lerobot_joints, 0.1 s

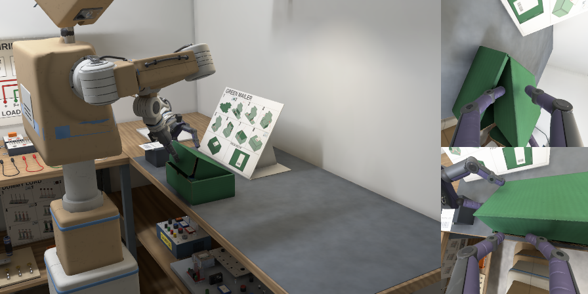R joints 96 -5 -110 123 -69 -40 -53, 318 6 132, 45 32 -83, 6 -94 -34, 36, tips 0 -25 146, 0 27 147. L joints 61 42 -85 98 -27 3 -105, 424 65 113, 22 -80 -56, 42 -44 79, 34, tips 0 26 146, 0 -24 146. Torso joints 581. Base. Camera -289 -1464 659, 45 84 -30, 88 -48 -2
{"right_j1.pos": 96.3, "right_j2.pos": -4.9, "right_j3.pos": -110.5, "right_j4.pos": 123.2, "right_j5.pos": -69.2, "right_j6.pos": -40.0, "right_j7.pos": -52.6, "right_grip.pos": 29, "right_thumb_x.pos": 0.0, "right_thumb_y.pos": -25.4, "right_thumb_z.pos": 146.1, "right_index_x.pos": 0.0, "right_index_y.pos": 27.2, "right_index_z.pos": 147.2, "left_j1.pos": 60.7, "left_j2.pos": 42.1, "left_j3.pos": -85.0, "left_j4.pos": 98.3, "left_j5.pos": -27.0, "left_j6.pos": 3.4, "left_j7.pos": -105.2, "left_grip.pos": 27, "left_thumb_x.pos": 0.0, "left_thumb_y.pos": 26.3, "left_thumb_z.pos": 145.8, "left_index_x.pos": 0.0, "left_index_y.pos": -24.3, "left_index_z.pos": 146.4, "t1.pos": 580.5, "forward.pos": 0.0, "left.pos": 0.0, "turn_left.pos": 0.0}

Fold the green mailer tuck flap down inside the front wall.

{"right_j1.pos": 97.7, "right_j2.pos": -3.9, "right_j3.pos": -109.4, "right_j4.pos": 122.8, "right_j5.pos": -69.6, "right_j6.pos": -39.1, "right_j7.pos": -54.0, "right_grip.pos": 33, "right_thumb_x.pos": 0.0, "right_thumb_y.pos": -25.8, "right_thumb_z.pos": 146.2, "right_index_x.pos": 0.0, "right_index_y.pos": 32.4, "right_index_z.pos": 148.2, "left_j1.pos": 59.7, "left_j2.pos": 41.9, "left_j3.pos": -85.4, "left_j4.pos": 97.3, "left_j5.pos": -26.2, "left_j6.pos": 3.7, "left_j7.pos": -106.3, "left_grip.pos": 49, "left_thumb_x.pos": 0.0, "left_thumb_y.pos": 26.3, "left_thumb_z.pos": 145.8, "left_index_x.pos": 0.0, "left_index_y.pos": -52.7, "left_index_z.pos": 147.5, "t1.pos": 580.0, "forward.pos": 0.1, "left.pos": -0.1, "turn_left.pos": 0.0}
